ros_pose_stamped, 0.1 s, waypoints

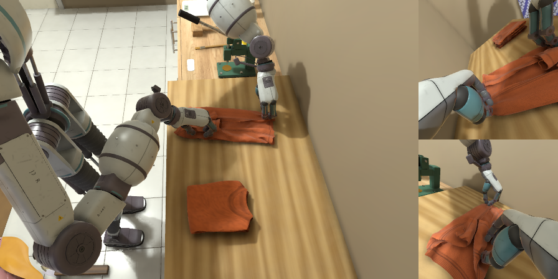R 448 -11 25, 10 16 -98, 99 2 11, 26, tips 23 35 153, 30 82 154, 6 82 155. L 712 65 22, 12 -4 -99, -12 99 -5, 0, tips 21 -51 151, 30 -69 153, 6 -67 153. Base. Camera 438 -731 922, 4 60 -80, 100 -7 0
right_pose: {position: {x: 0.4481, y: -0.0107, z: 0.0252}, orientation: {x: -0.694, y: -0.714, z: -0.094, w: 0.021}}
right_gripper: {position: 0.0265}
right_thumb: {thumb_x: 0.0227, thumb_y: 0.0353, thumb_z: 0.1533}
right_index: {index_x: 0.0299, index_y: 0.0820, index_z: 0.1545}
right_middle: {middle_x: 0.0061, middle_y: 0.0824, middle_z: 0.1546}
left_pose: {position: {x: 0.7115, y: 0.0649, z: 0.0225}, orientation: {x: -0.063, y: 0.996, z: -0.022, w: 0.058}}
left_gripper: {position: 0.0000}
left_thumb: {thumb_x: 0.0212, thumb_y: -0.0512, thumb_z: 0.1511}
left_index: {index_x: 0.0301, index_y: -0.0689, index_z: 0.1534}
left_middle: {middle_x: 0.0062, middle_y: -0.0671, middle_z: 0.1525}
base: {forward: 0.0000, left: 0.0000, turn_left: 0.000}

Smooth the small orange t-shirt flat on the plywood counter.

right_pose: {position: {x: 0.4456, y: -0.0265, z: 0.0206}, orientation: {x: -0.685, y: -0.723, z: -0.094, w: 0.021}}
right_gripper: {position: 0.0308}
right_thumb: {thumb_x: 0.0191, thumb_y: 0.0309, thumb_z: 0.1541}
right_middle: {middle_x: 0.0054, middle_y: 0.0818, middle_z: 0.1546}
left_pose: {position: {x: 0.7027, y: 0.0650, z: 0.0194}, orientation: {x: -0.089, y: 0.994, z: -0.021, w: 0.055}}
left_thumb: {thumb_x: 0.0223, thumb_y: -0.0562, thumb_z: 0.1501}
left_index: {index_x: 0.0291, index_y: -0.0644, index_z: 0.1519}
left_middle: {middle_x: 0.0062, middle_y: -0.0672, middle_z: 0.1528}
base: {forward: 0.0002, left: 0.0000, turn_left: 0.000}
